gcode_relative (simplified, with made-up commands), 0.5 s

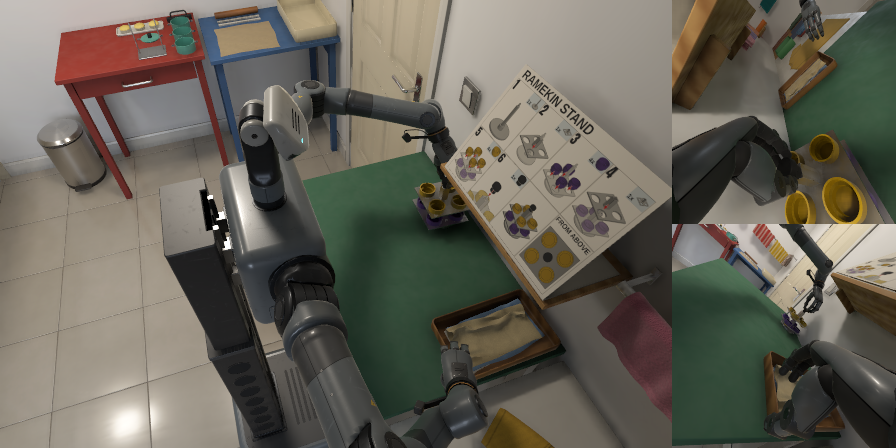R 378 -292 96, 21 18 -96, 39 89 25, 58, tips 17 10 124, 27 84 125, 6 84 124, -16 84 121. L 624 240 176, 18 1 -98, -23 97 -3, 23, tips 17 -28 123, 25 -68 125, 6 -68 125, -14 -62 121. Base. Camera 5 -607 1148, 18 62 -77, 95 -30 -1

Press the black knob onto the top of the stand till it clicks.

T1 G91 G1 X0.0 Y0.0 Z0.0 A0.0 B0.0 C0.0 S58.0
T2 G91 G1 X0.2 Y0.9 Z-0.5 A0.0 B0.0 C0.0 S35.0
T2 M100 (thumb) -1.2 13.3 1.4
T2 M100 (index) 0.2 -10.1 0.4
T2 M100 (middle) 0.0 -9.6 0.4
T2 M100 (ring) -0.9 -8.1 0.0
